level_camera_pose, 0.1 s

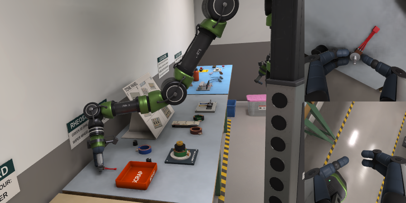R 710 461 1819, 12 87 48, 96 -23 17, 27, tips 0 -23 130, 12 21 131, -12 21 131. L -271 569 1040, -6 100 2, 28 4 -96, 27, tips 0 23 129, 12 -21 130, -12 -21 130. Base. Camera 572, -2 28 96, 100 9 0
R678615705512587548596477517027t500500500i500500500m500500500 L432642510494600502528504404027t500500500i500500500m500500500 B500500500

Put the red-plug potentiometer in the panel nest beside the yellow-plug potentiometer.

L432642510494600502528504404025t500498500i500502500m500502500
